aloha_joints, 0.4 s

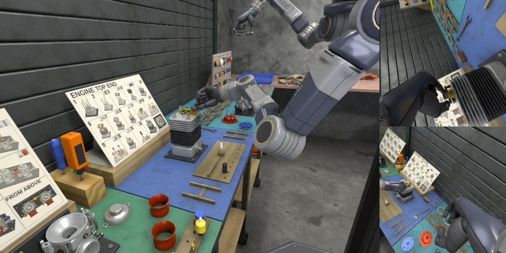R joints 73 87 -43 72 94 -102 -15, 459 -442 466, -6 17 -98, 94 34 0, 12, tips 17 28 106, 18 66 108, 7 44 74, -10 41 66, -21 39 59. L joints -3 32 -60 83 -34 -60 -8, 572 -57 197, 79 45 -41, -50 87 0, 9, tips 15 -30 124, 15 -63 125, 6 -43 74, -10 -40 66, -22 -39 59. Torso joints 674. Base. Camera 231 735 457, 39 -84 -37, -91 -41 -4
[-0.054, 0.561, -1.042, 1.449, -0.591, -1.047, -0.142, 0.09, 0.015, -0.030, 0.124, 0.015, -0.063, 0.125, 0.006, -0.043, 0.074, -0.010, -0.040, 0.066, -0.022, -0.039, 0.059, 1.283, 1.519, -0.744, 1.254, 1.641, -1.786, -0.268, 0.13, 0.017, 0.028, 0.106, 0.018, 0.066, 0.108, 0.007, 0.044, 0.074, -0.010, 0.041, 0.066, -0.021, 0.039, 0.059, 0.674, 0.000, 0.000, 0.000]

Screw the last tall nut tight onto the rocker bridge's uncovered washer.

[-0.054, 0.559, -1.042, 1.455, -0.592, -1.051, -0.143, 0.09, 0.015, -0.030, 0.124, 0.015, -0.063, 0.125, 0.006, -0.043, 0.073, -0.010, -0.040, 0.065, -0.021, -0.039, 0.060, 1.283, 1.519, -0.744, 1.254, 1.641, -1.786, -0.267, 0.13, 0.018, 0.027, 0.107, 0.017, 0.067, 0.108, 0.007, 0.044, 0.074, -0.010, 0.041, 0.066, -0.021, 0.039, 0.059, 0.674, 0.000, 0.000, 0.000]
